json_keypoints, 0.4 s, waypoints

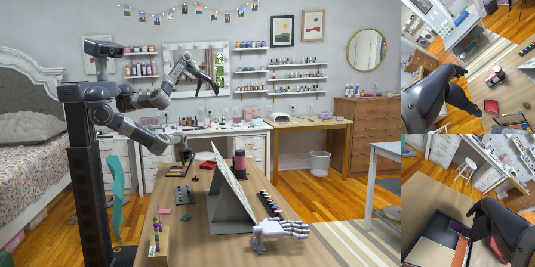R 403 282 35, 1 5 -100, 16 99 5, 16, tips 16 26 123, 15 71 126, 6 43 74, -10 40 66, -21 39 59. L 568 169 486, 0 0 -100, -100 0 0, 96, tips 15 12 123, 21 -106 124, 4 -106 125, -13 -107 122, -28 -104 102. Base. Camera 546 -1411 595, -1 98 -21, 100 0 -5
{"right": {"points": [401.4, 276.0, 154.6, 399.6, 264.6, 33.8, 405.4, 299.8, 35.8], "thumb": [15.7, 26.3, 123.5], "index": [15.2, 70.7, 125.6], "middle": [6.3, 43.3, 74.3], "ring": [-9.8, 40.5, 66.0], "little": [-21.4, 38.9, 59.5]}, "left": {"points": [568.4, 168.5, 606.0, 510.2, 168.8, 486.1, 626.2, 168.8, 486.0], "thumb": [15.1, 12.0, 123.1], "index": [21.1, -105.7, 124.2], "middle": [4.0, -106.2, 125.3], "ring": [-12.5, -106.9, 121.5], "little": [-28.1, -104.4, 102.2]}, "base": [0.0, 0.0, 0.000]}

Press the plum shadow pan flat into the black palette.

{"right": {"points": [398.0, 273.8, 151.4, 395.6, 259.1, 30.5, 402.4, 300.6, 32.6], "thumb": [14.7, 20.3, 125.5], "index": [15.1, 69.6, 125.6], "middle": [6.2, 43.4, 74.6], "little": [-21.2, 39.0, 59.3]}, "left": {"points": [568.7, 168.7, 606.0, 510.5, 169.0, 486.1, 626.5, 169.0, 485.9]}}
